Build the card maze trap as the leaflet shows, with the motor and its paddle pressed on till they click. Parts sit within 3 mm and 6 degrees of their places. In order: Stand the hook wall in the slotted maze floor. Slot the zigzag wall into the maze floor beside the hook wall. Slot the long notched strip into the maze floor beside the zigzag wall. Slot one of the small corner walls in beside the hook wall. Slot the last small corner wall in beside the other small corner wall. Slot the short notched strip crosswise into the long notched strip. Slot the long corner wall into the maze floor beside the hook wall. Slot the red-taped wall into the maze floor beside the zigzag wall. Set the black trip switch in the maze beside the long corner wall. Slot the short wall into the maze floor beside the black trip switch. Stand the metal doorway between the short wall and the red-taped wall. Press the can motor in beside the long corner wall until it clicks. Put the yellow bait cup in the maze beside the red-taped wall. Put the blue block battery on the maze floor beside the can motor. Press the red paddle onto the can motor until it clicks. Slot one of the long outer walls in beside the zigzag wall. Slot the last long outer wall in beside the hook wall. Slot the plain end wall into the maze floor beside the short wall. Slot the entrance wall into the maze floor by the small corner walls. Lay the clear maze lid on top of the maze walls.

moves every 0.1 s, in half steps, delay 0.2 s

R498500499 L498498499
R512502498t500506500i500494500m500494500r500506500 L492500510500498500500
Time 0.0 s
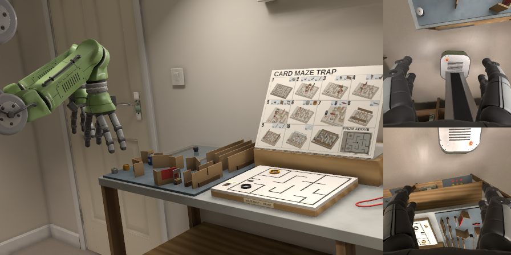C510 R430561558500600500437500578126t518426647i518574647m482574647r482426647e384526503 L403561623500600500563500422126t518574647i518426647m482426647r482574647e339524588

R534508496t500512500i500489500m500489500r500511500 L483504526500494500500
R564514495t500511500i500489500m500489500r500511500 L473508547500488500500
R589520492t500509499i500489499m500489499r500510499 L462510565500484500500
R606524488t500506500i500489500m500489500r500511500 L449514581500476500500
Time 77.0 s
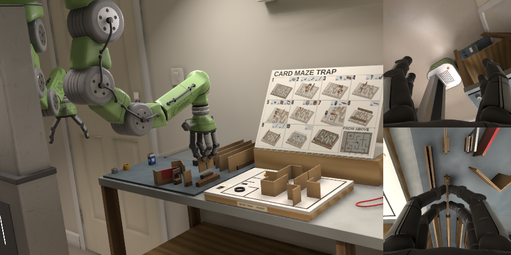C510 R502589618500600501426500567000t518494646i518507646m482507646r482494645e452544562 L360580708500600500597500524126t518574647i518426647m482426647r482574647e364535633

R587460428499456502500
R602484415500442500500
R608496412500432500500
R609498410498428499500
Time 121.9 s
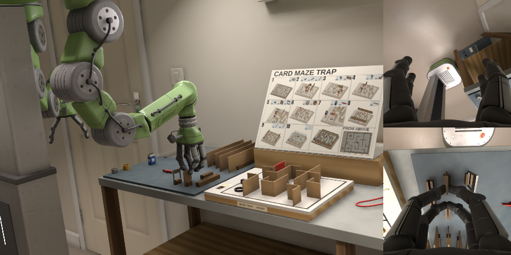C510 R490600606499600500427500568000t519494646i518507646m482504645r482495645e440550549 L360580708500600500597500524126t518574647i518426647m482426647r482574647e364536633

R499442497
R503424499500496500500
R528420504500480500500
R554430506500458500500
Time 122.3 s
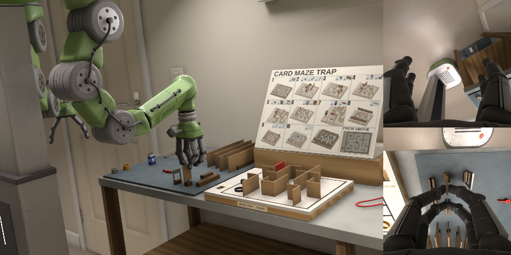C510 R490589606500600500426500567000t519494646i518507646m482504645r482495645e441546550 L360580708500600500597500524126t518574647i518426647m482426647r482574647e364536633

R584456507500434500500
R598482501500414500500
R596496481498404499500
R584498458501402498500
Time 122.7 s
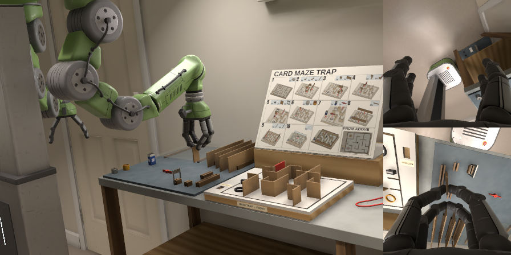C510 R503579607499600500407499537000t519494646i518507646m482504645r482495645e451537558 L360580708500600500597500524126t518574647i518426647m482426647r482574647e364536633

R571498437501402498500
R562502420501404498500
R557510408501408498500
R554524409501416498500
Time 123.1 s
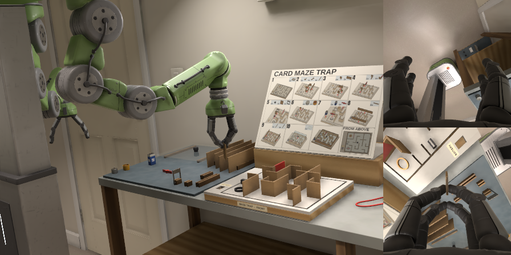C510 R520579598499600500405499468000t519494646i518507646m482504645r482495645e457532558 L360580708500600500597500523126t518574647i518426647m482426647r482574647e364536633

R535546439499446497500e505502487 Le500502500
R515564474499476497500
R501560494
R498542499
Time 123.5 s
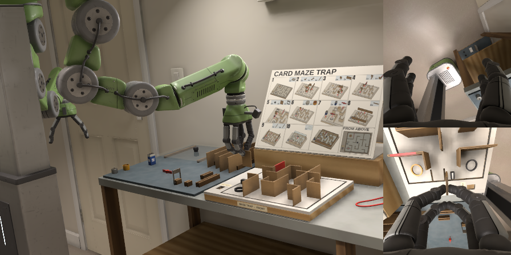C510 R530588583499600500432500427000t519494646i518507646m482504645r482495645e459532555 L360580708500600500597500524126t518574647i518426647m482426647r482574647e364536633

R497520501
hold
hold
hold
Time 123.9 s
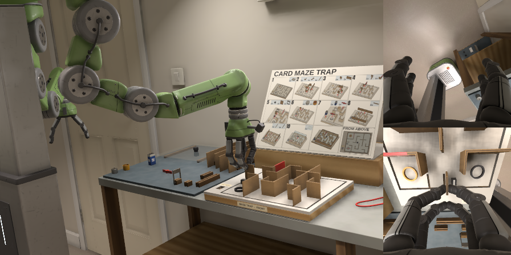C510 R530594583500600500432500426000t519494646i518507646m482504645r482495645e458535555 L360580708500600500597500524126t518574647i518426647m482426647r482574647e364536633

hold
R499500502
R497502505
R496502507497498501500
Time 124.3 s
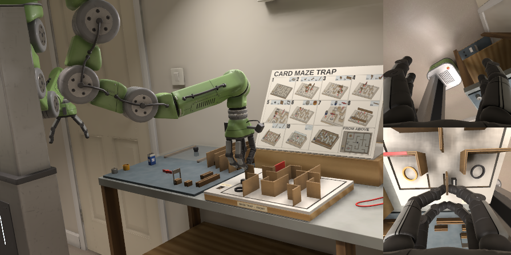C510 R530594583500600500432500426000t519494646i518507646m482504645r482495645e458535555 L360580708500600500597500524126t518574647i518426647m482426647r482574647e364536633

R497502510
R497502510
R499504506
R499504502500500500500
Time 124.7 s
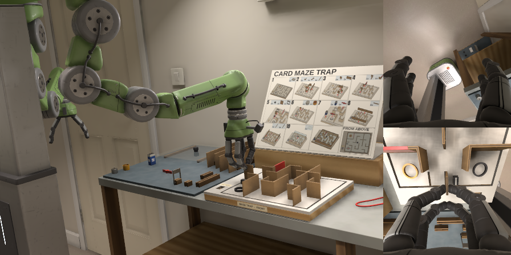C510 R529595586500600499433499426000t519494646i518507646m482504645r482495645e458535556 L360580708500600500597500524126t518574647i518426647m482426647r482574647e364536633

R500504500
R498504499
R498504499
R499506497
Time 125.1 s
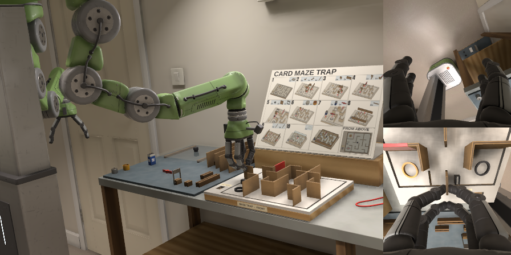C510 R529596586500600498433499426000t519494646i518507646m482504645r482495645e459535556 L360580708500600500597500524126t518574647i518426647m482426647r482574647e364536633

R499506497
R500506496
R502504497
R502504497
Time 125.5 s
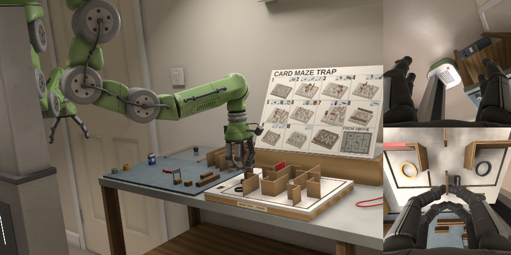C510 R529597586500600498433499426000t519494646i518507646m482504645r482495645e459536556 L360580708500600500597500524126t518574647i518426647m482426647r482574647e364536633

hold
R499502497
R499504497
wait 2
R501500498
